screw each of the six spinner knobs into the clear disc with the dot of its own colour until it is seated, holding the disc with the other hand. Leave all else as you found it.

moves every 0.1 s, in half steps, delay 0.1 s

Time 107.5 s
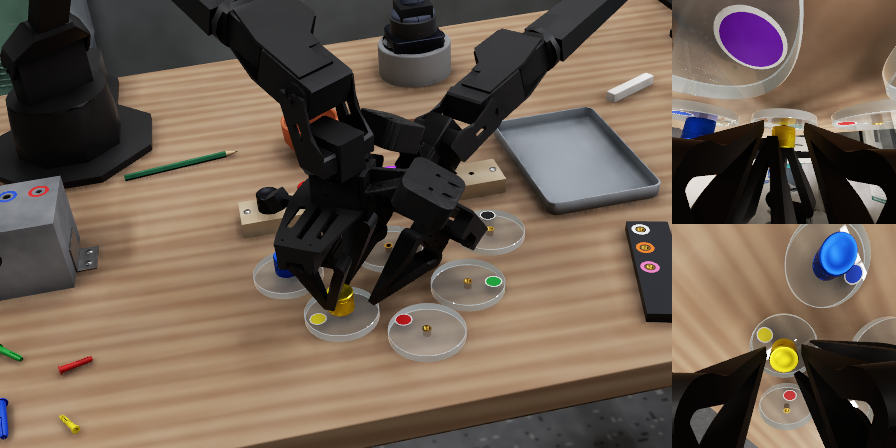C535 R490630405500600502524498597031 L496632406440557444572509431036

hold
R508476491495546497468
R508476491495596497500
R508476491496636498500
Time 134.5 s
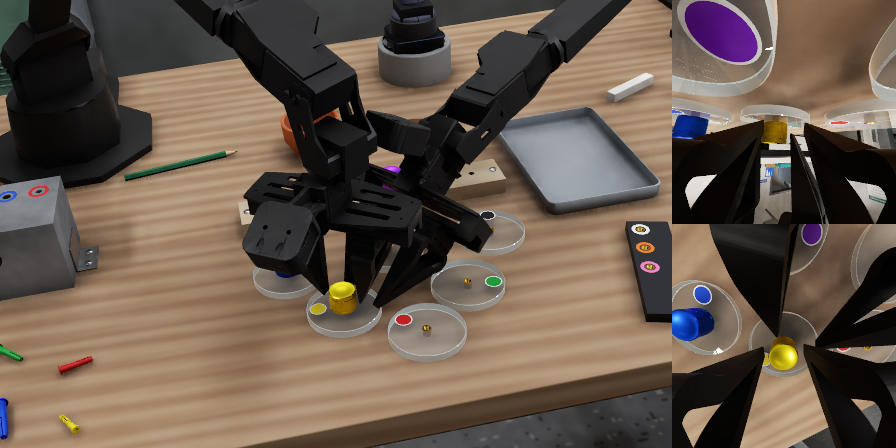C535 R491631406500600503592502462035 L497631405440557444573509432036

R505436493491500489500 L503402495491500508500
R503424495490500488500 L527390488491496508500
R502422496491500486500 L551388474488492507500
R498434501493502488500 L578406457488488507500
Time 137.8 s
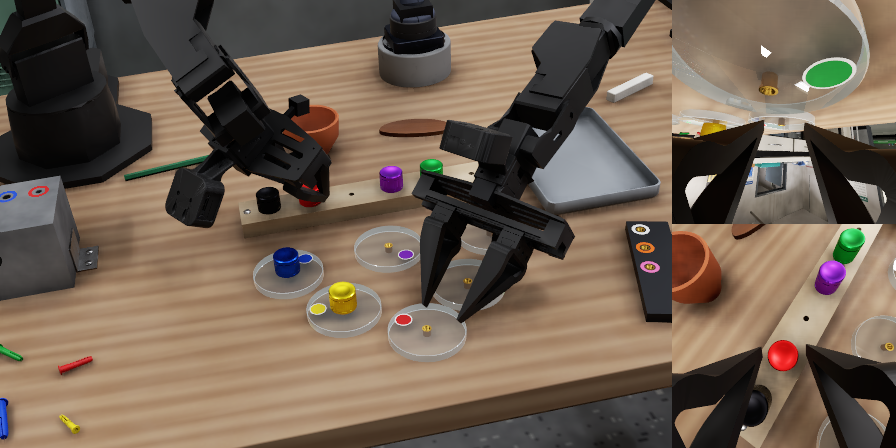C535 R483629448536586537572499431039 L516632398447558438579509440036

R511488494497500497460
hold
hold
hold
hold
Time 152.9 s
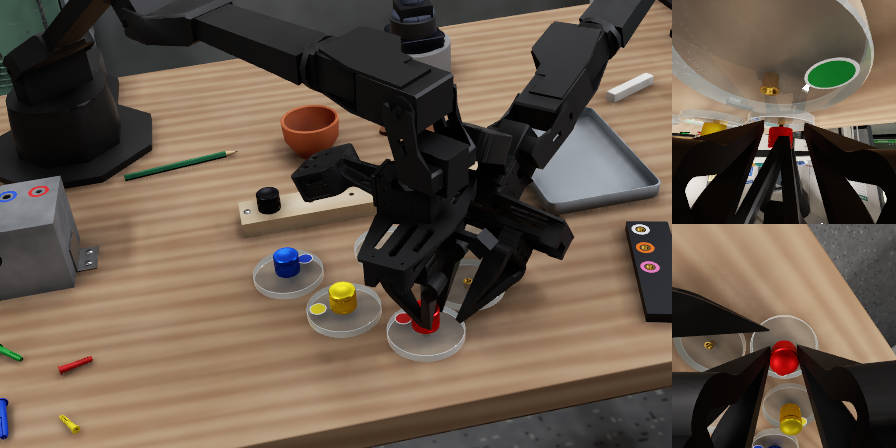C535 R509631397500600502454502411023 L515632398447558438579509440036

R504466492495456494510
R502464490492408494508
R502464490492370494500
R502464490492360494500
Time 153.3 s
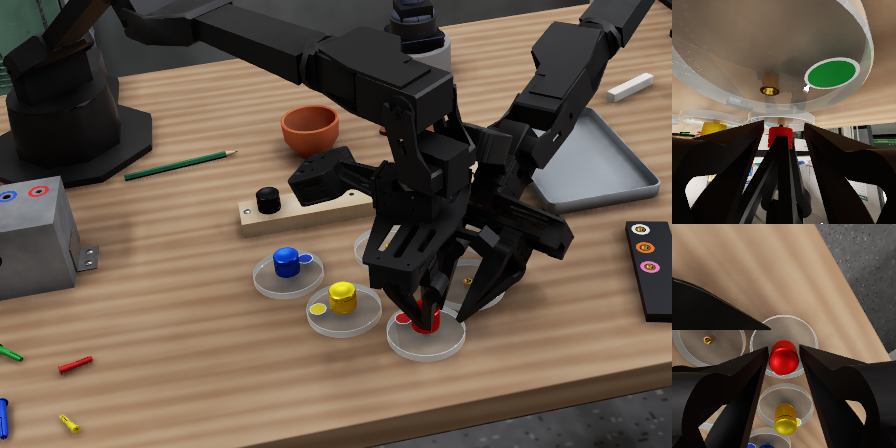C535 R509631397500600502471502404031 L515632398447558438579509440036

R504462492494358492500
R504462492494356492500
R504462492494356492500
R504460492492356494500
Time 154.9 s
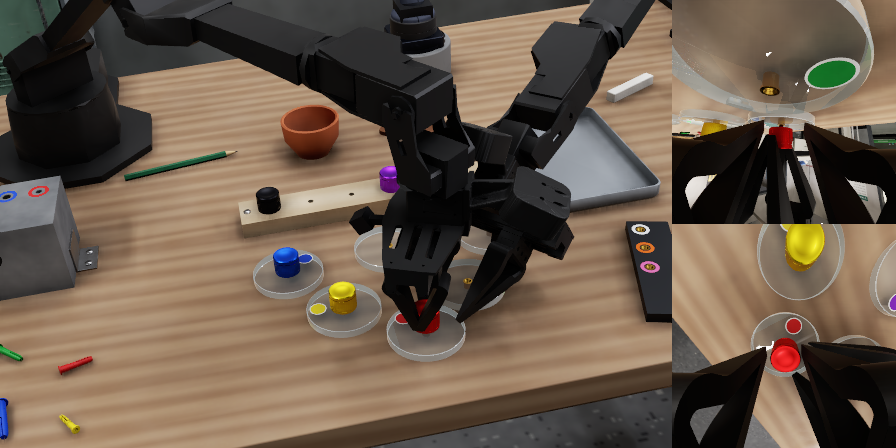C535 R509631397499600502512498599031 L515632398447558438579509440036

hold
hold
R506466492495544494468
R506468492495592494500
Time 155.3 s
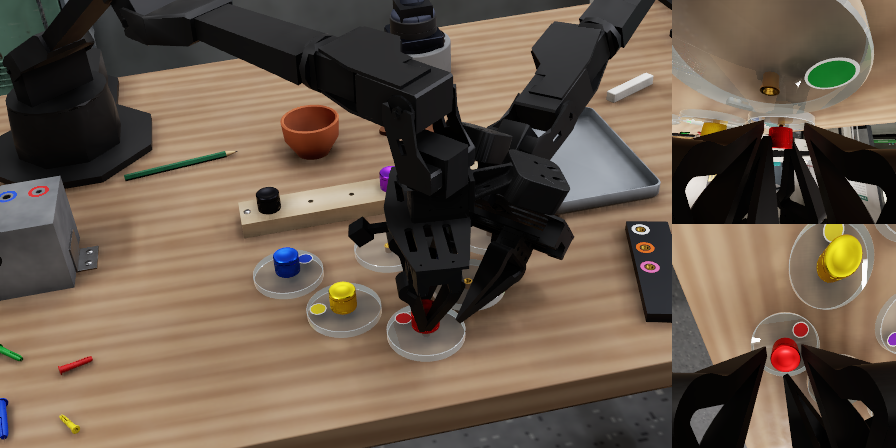C535 R509630397499600502488498599031 L515632398447558438579509440036

R506468492496630495500
R506468492496642495500
R506468492496646495500
R506468492496646495500
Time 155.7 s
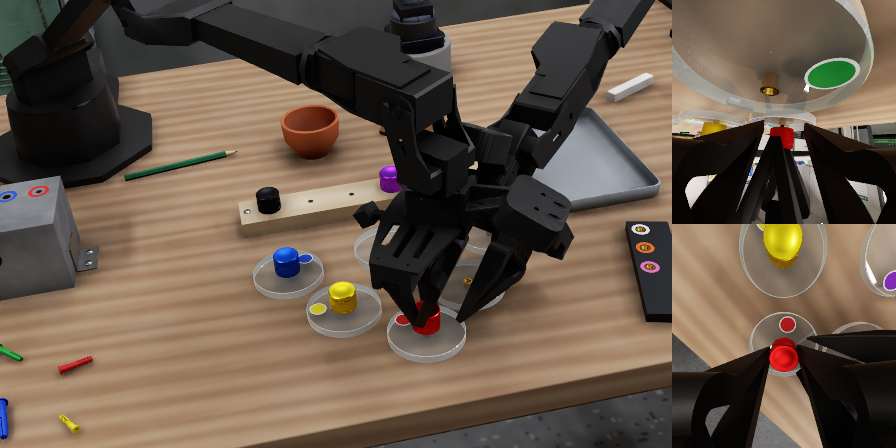C535 R509630396500600502556498583023 L515632398447558438579509440036

R506468492496646495500
R505468493497644497500
R505468493497644497500
R505468493497646497500
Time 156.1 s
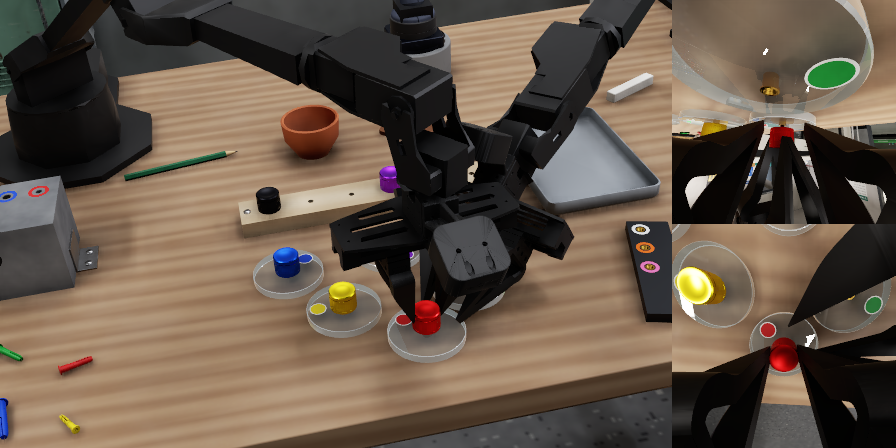C535 R509630396500600502597500524023 L515632398447558438579509440036

R506468492496646495500
R506468492496646495500
R506468492496646495500
R506468492496646495500
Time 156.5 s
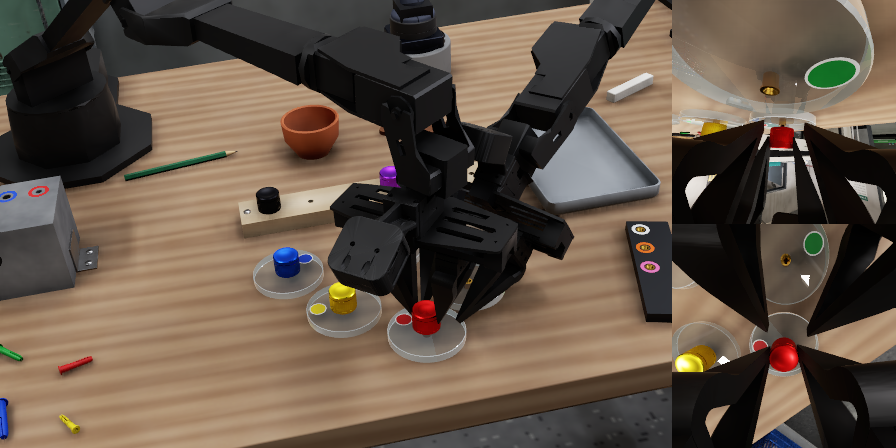C535 R509630396500600502583502444023 L515632398447558438579509440036

R506468495496646495500
R506468495497646497500
R506468495497644497500
R506468495496638495500
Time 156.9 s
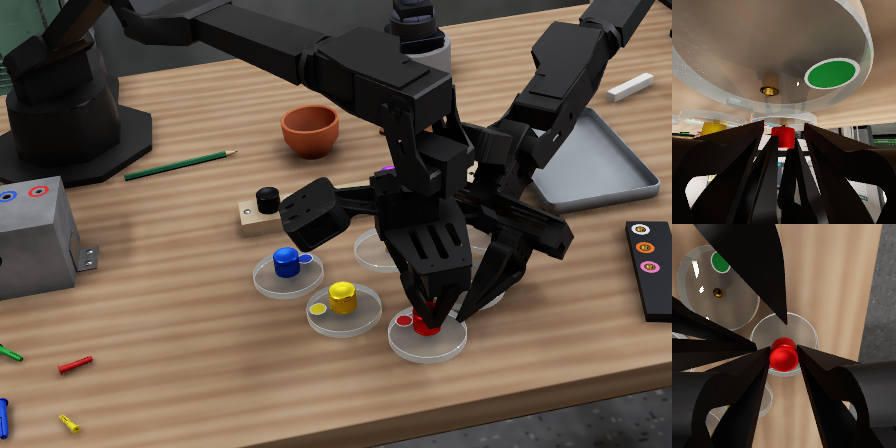C535 R509631396500600502503502400023 L515632398447558438579509440036

R506468495496600495500
hold
hold
hold
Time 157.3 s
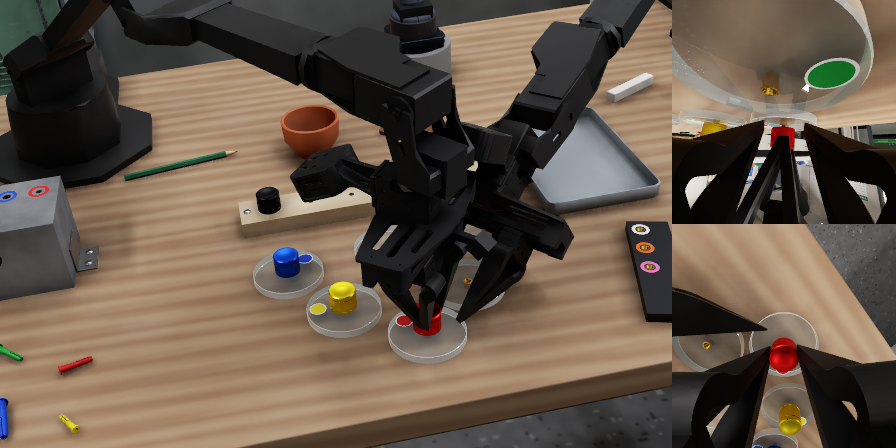C535 R509631396500600502453502412023 L515632398447558438579509440036

R506466492495456494510
R506466492494408492508
R506464492494370492500
R506464492494360492500
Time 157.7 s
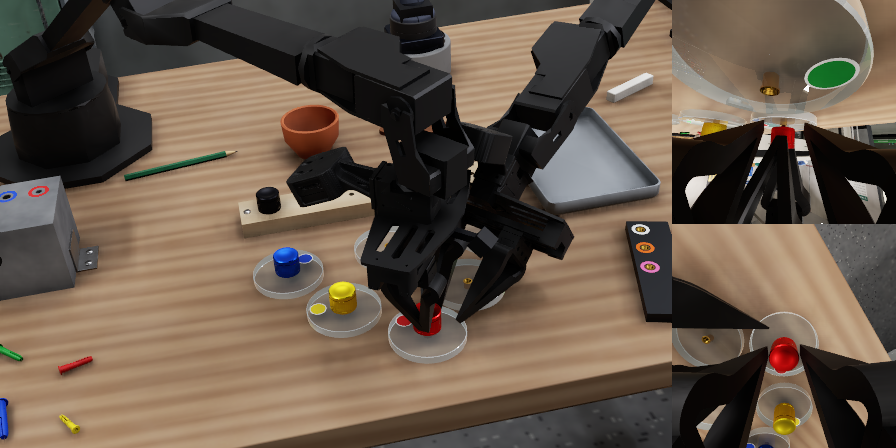C535 R509631396500600502470502405031 L515632398447558438579509440036

R506464492494356492500
R506464492494356492500
R506464492494354492500
R508464491494356492500
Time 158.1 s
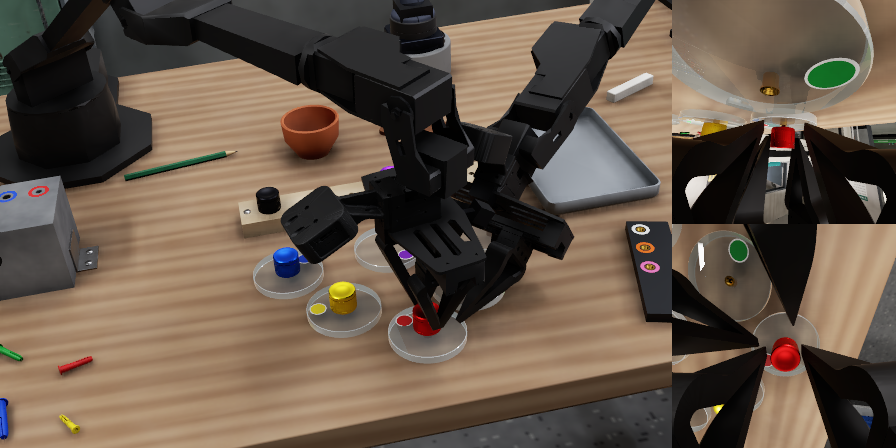C535 R509630397500600503559502419031 L515632398447558438579509440036

R508464491494356492500
R508466491494356492500
R506472492492354494500
R506472492492354494500
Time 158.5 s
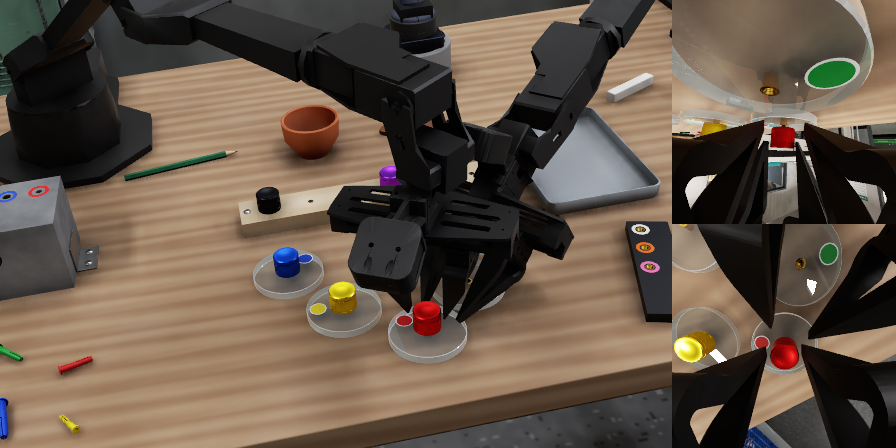C535 R509629396500600502598501479031 L515632398447558438579509440036

R506474492492354494500
R505472496493356495500
R505472496493356495500
R505472496493356495500
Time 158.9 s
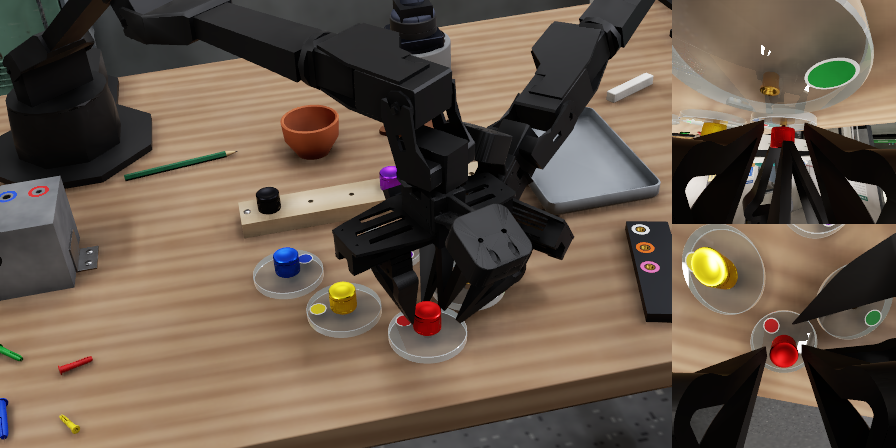C535 R509630396500600501575499567031 L515632398447558438579509440036

R505470496493354495500
R505470496495362494500
R505468496495400494500
hold
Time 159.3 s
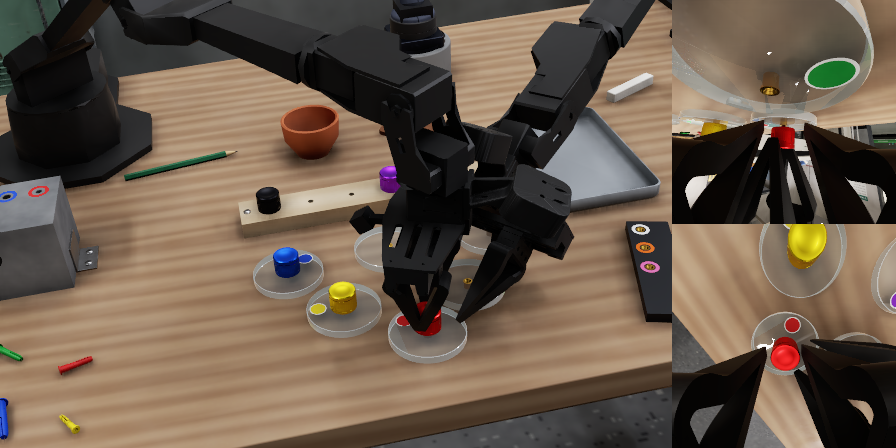C535 R509630396500600502512498599031 L515632398447558438579509440036

hold
hold
R505470496496544495468
R505470496497592497500
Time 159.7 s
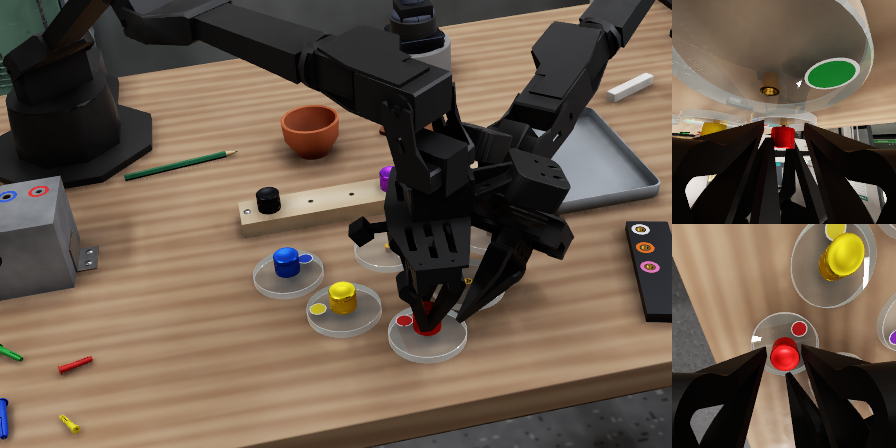C535 R509630396500600502489498599031 L515632398447558438579509440036

R505470496497630497500
R503470495497640497500
R503470495497644497500
R503470495497644497500
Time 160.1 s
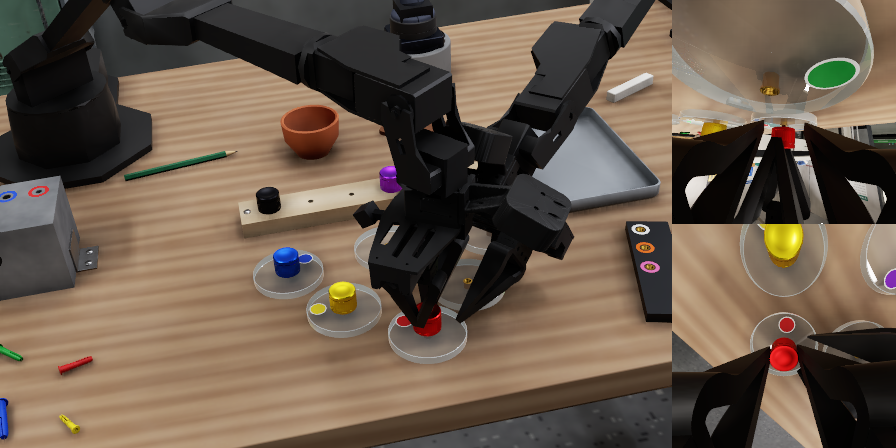C535 R509630396500600502547498588023 L515632398447558438579509440036

R503470495497646497500
R503470495497646497500
R503470495497646497500
R503470495497646497500
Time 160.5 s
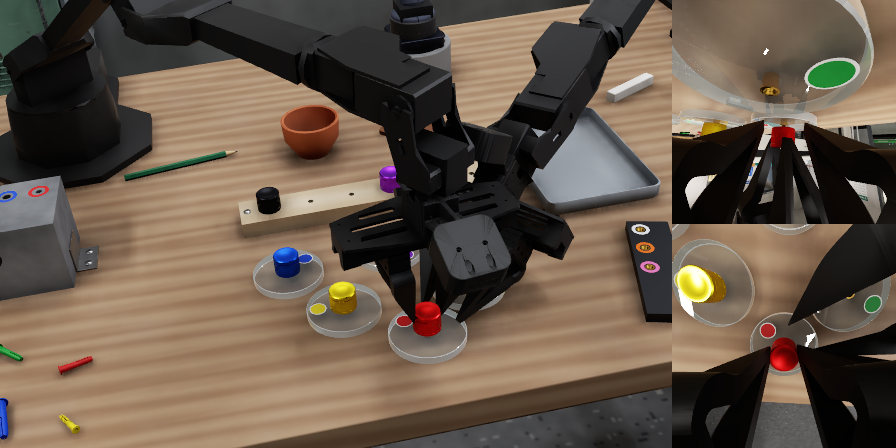C535 R509630396500600502597500524023 L515632398447558438579509440036

R503470495497646497500
R503470495497646497500
R505470493497646497500
R505470493497646497500
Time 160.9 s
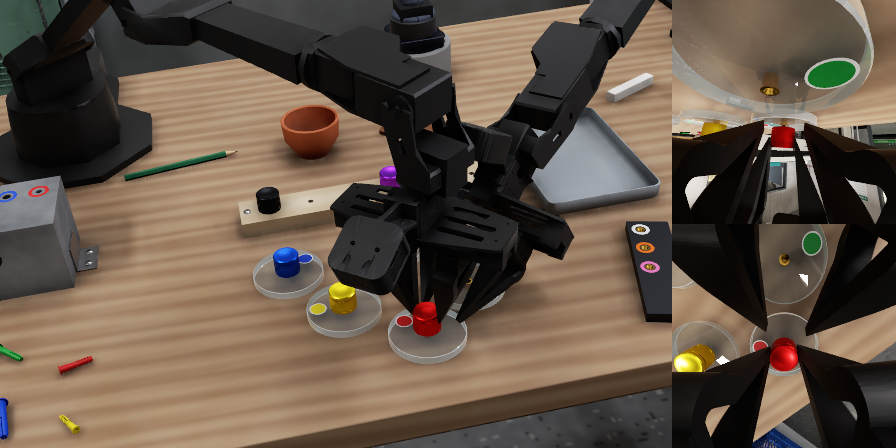C535 R509630396500600502583501444023 L515632398447558438579509440036

R505472493497646497500
R505472493497646497500
R506472495497646497500
R506472495496638495500
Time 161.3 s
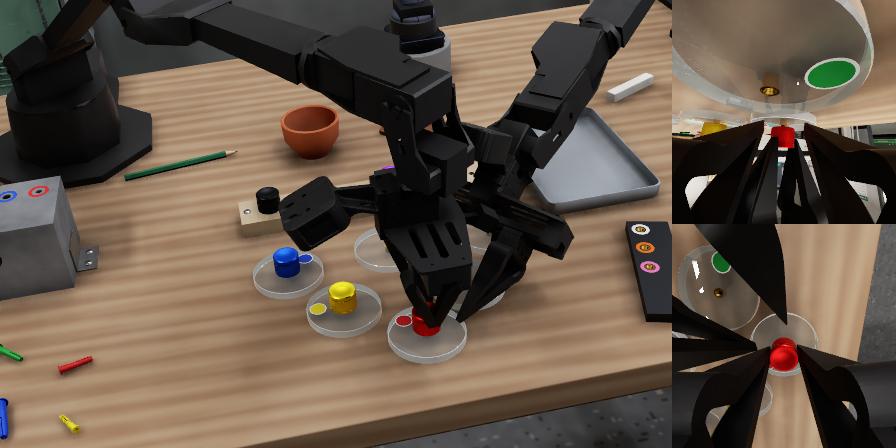C535 R509630396500600502514502401023 L515632398447558438579509440036

R506472495496598495500
R506472495496554495500
hold
hold
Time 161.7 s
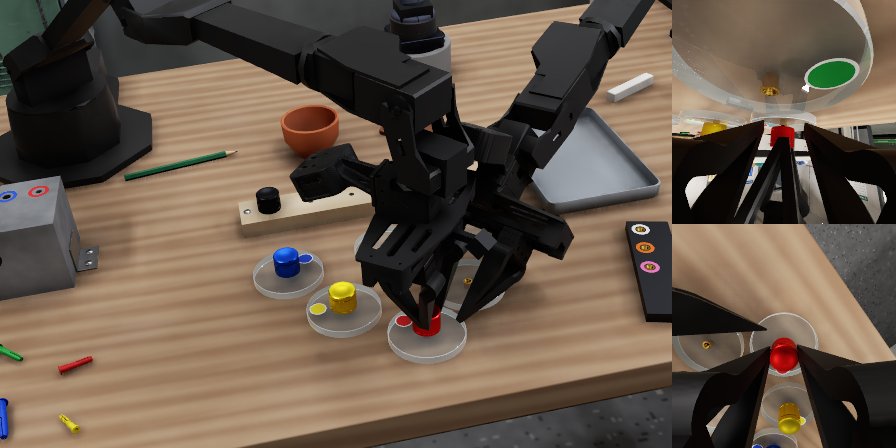C535 R509630396500600502454502411023 L516632398447558438579509440036

R506470495495456494510
R505470493495408494508
R505470493495370494500
R505470493495358494500
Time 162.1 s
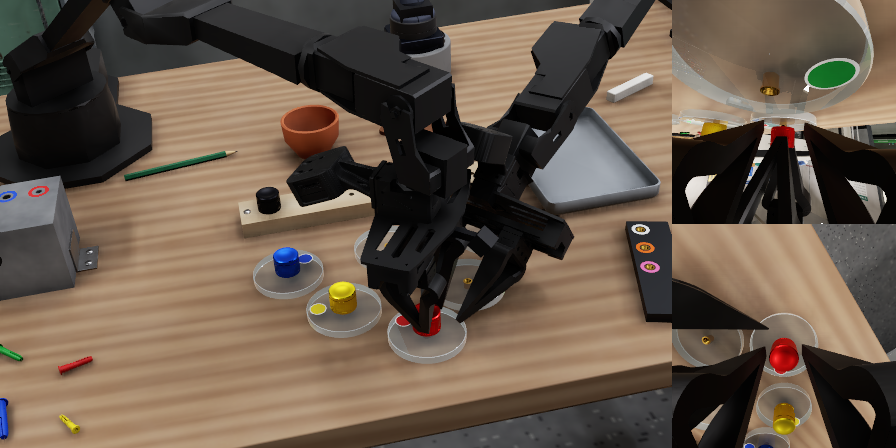C535 R509630396500600502480502402031 L515632398447558438579509440036

R505470493495356494500
R506470492494356492500
R508470491494356492500
R508470491494356492500
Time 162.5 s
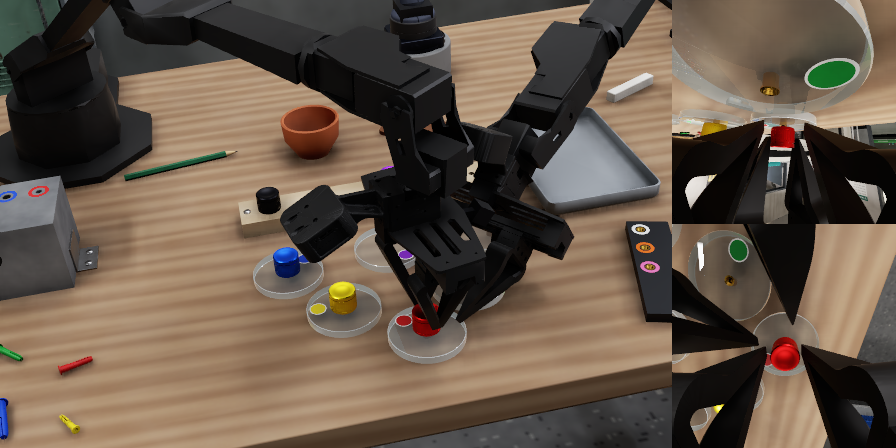C535 R509630396500600502550502413031 L515632398447558438579509440036

R506470492494356492500
R506470492494354492500
R506470492494354492500
R506470492495354494500
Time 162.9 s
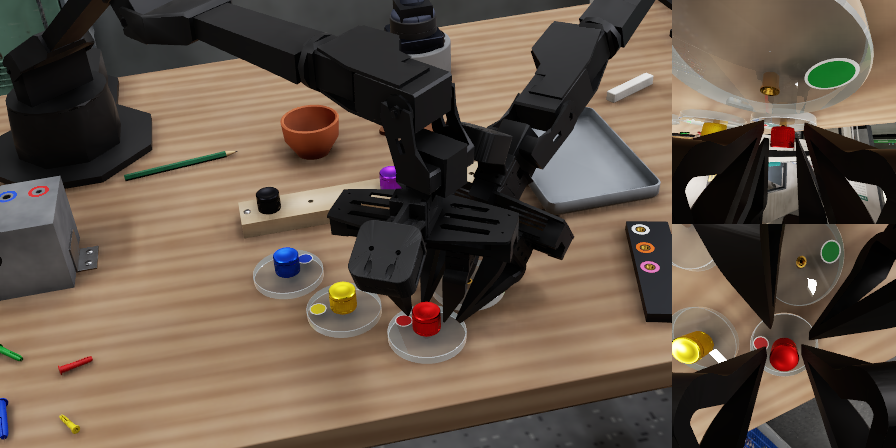C535 R509630396500600502598500479031 L515632398447558438579509440036

R505470493495356494500
R506470492493356495500
R505476493493356495500
R505476493492356494500
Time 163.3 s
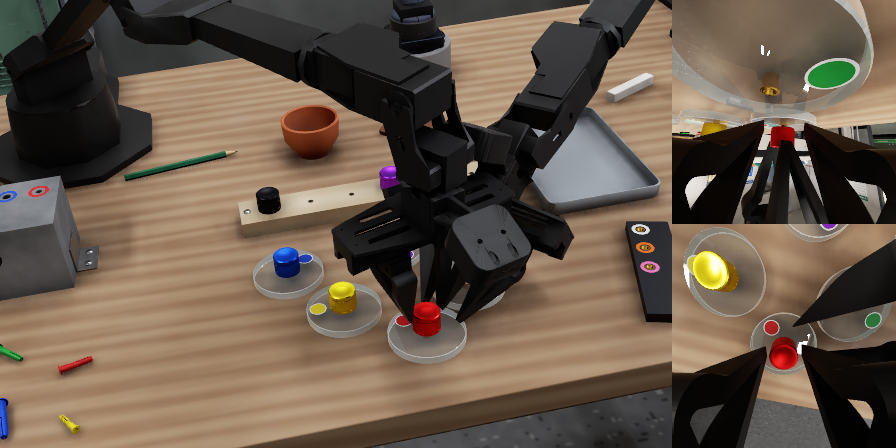C535 R509630396500600502575499567031 L515632398447558438579509440036

R508476494495354494500
R506474495495362494500
R506470495495402494500
R508472494495446494500
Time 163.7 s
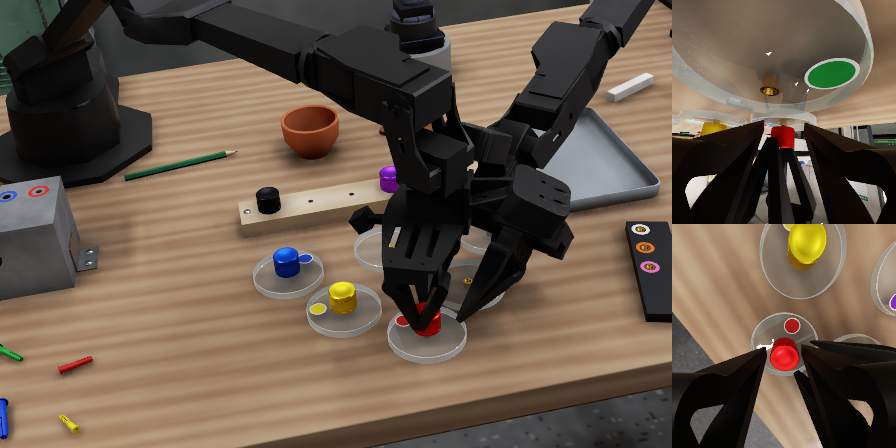C535 R509630396500600502511498599031 L515632398447558438579509440036

hold
R506472495
hold
hold
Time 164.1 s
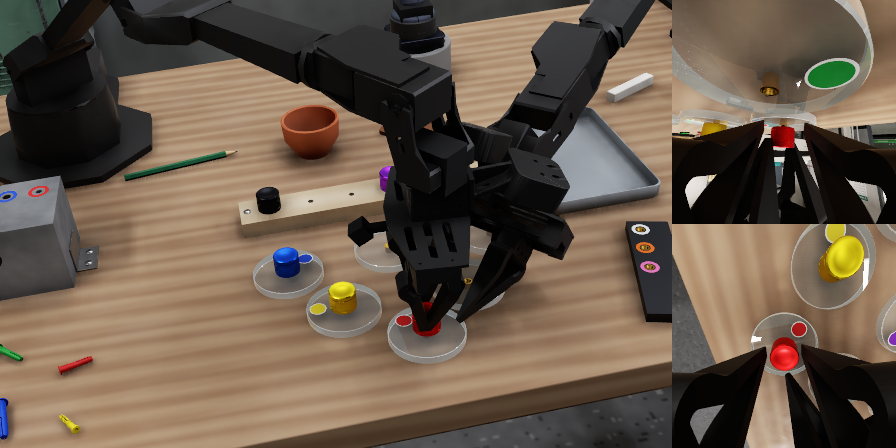C535 R509630396500600502488498599031 L515632398447558438579509440036

R506472495496546495468
R506472495497592497500
R506474495497630497500
R506474495497642497500
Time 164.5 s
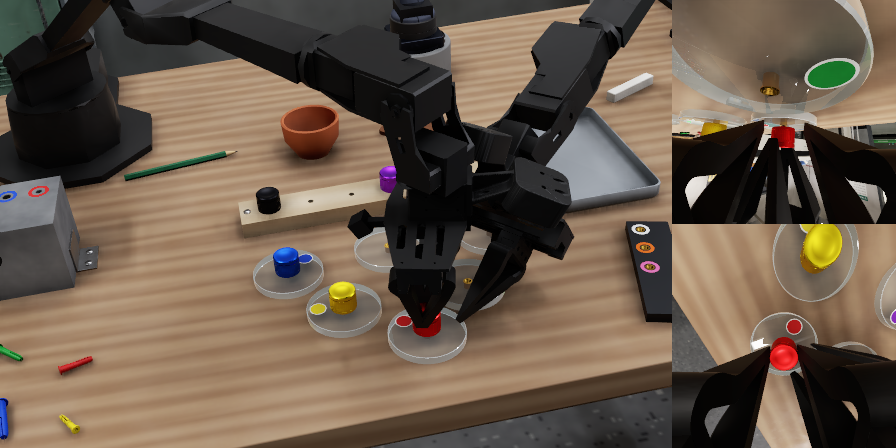C535 R509630396500600502518498598024 L515632398447558438579509440036

R506472495497644497500
R506472495497646497500
R506472495497646497500
R506472495497646497500
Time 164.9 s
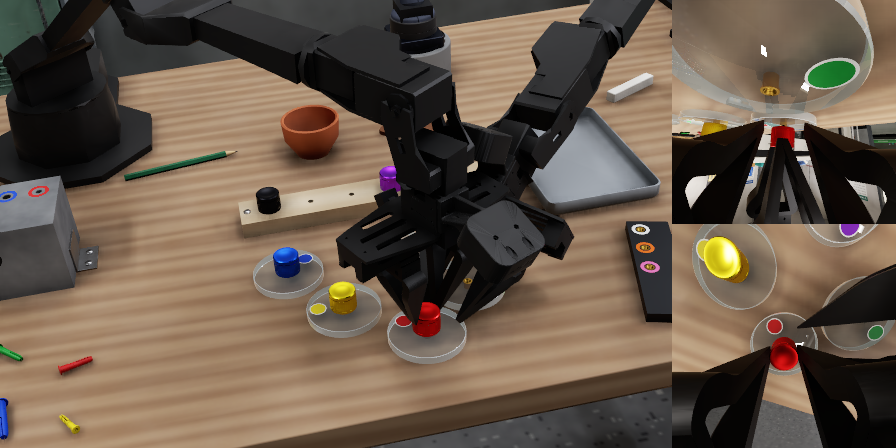C535 R509630396500600502585499553024 L515632398447558438579509440036

R506472495497644497500
R506472495497644497500
R508472494497646497500
R508474494496646495500
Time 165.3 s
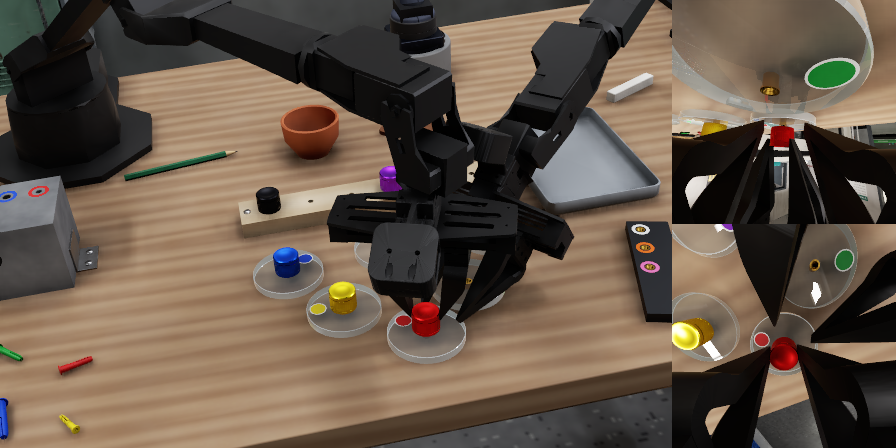C535 R509630396500600502596501473024 L515632398447558438579509440036

R508474494496646495500
R508474494496646495500
R506472495497646497500
R506472495497646497500
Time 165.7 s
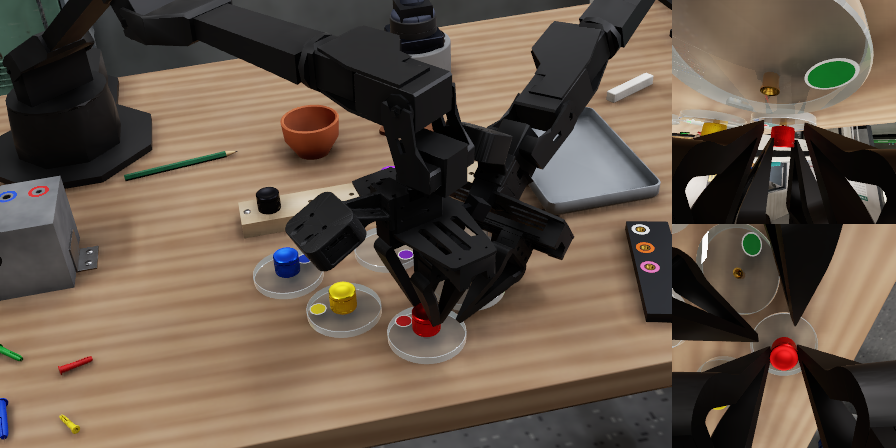C535 R509630396500600502544502410024 L516632398447558438579509440036

R506474495497644497500
R506474495496638495500
R506474495496598495500
R506474495496554495500
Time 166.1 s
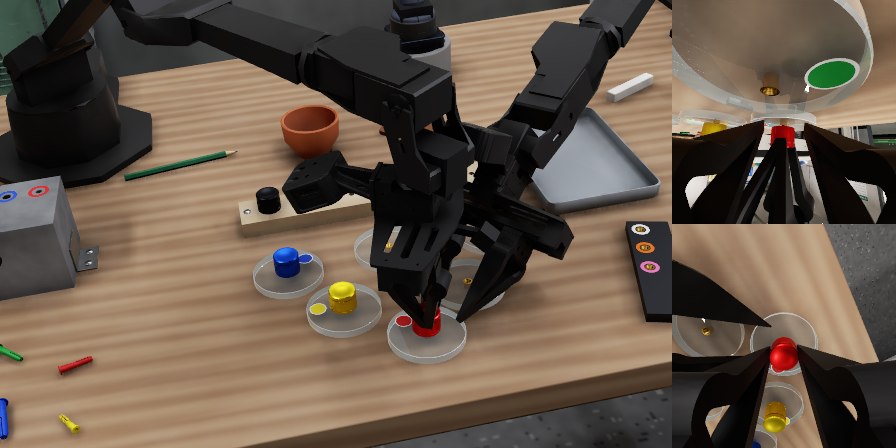C535 R509630396500600502465502406024 L516632398447558438579509440036

hold
hold
R506474495495456494510
R506474495495410494508
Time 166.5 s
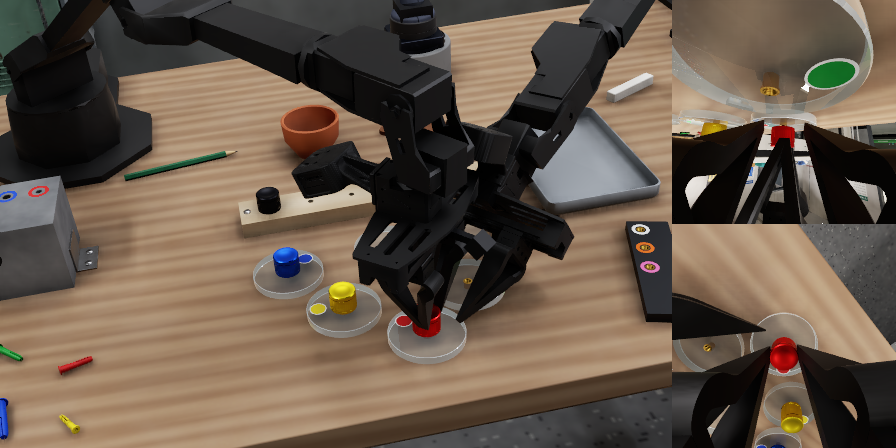C535 R509630396500600502452502412023 L516632398447558438579509440036

R506474495495370494500
R505474496495358494500
R505474496495356494500
R505474496495356494500
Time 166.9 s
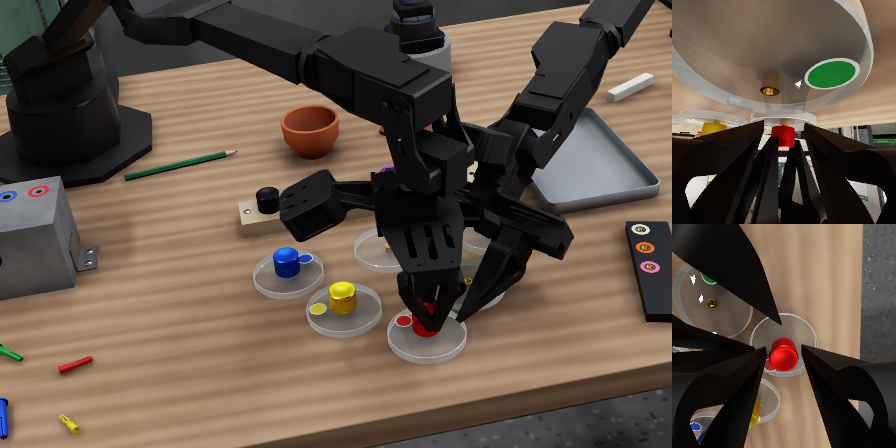C535 R509630396500600502531502405032 L516632398447558438579509440036

R503472495495356494500
R503472495495354494500
R503472495495354494500
R503472495495356494500
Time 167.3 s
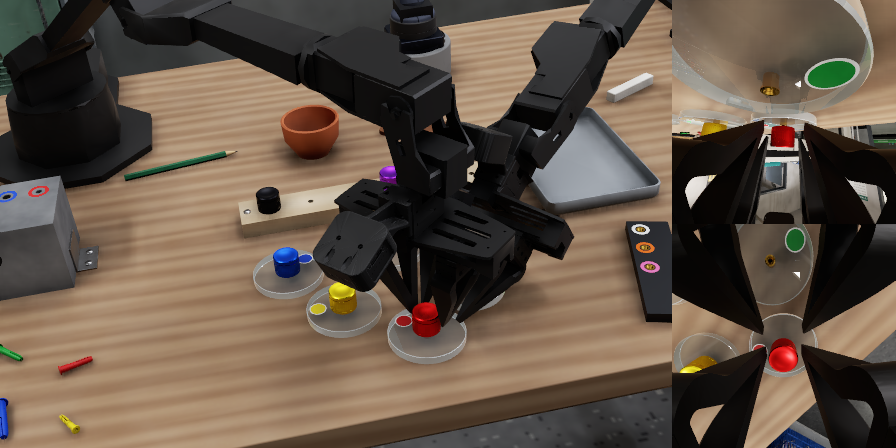C535 R509630396500600502591501459032 L516632398447558438579509440036

R503472495493356495500
R505472493493356495500
R505472493493356495500
R506472495495354494500
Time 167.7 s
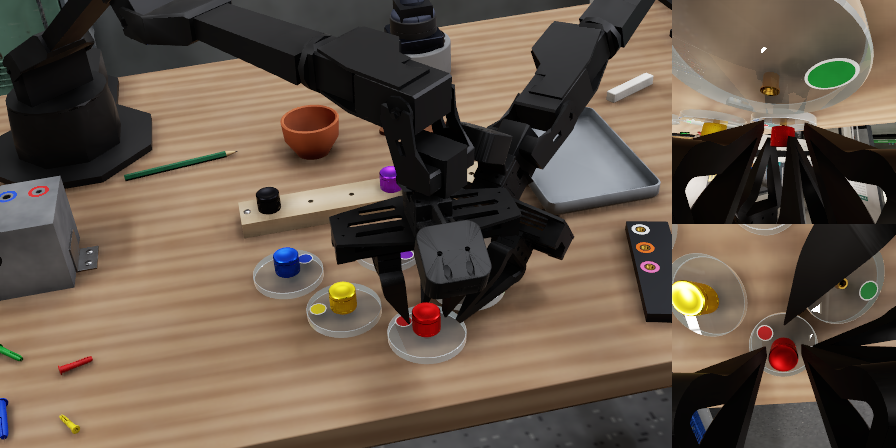C535 R509630396500600502595499530032 L516632398447558438579509440036

R506472495495354494500
R506472495495354494500
R506472495495356494500
R506472495495362494500
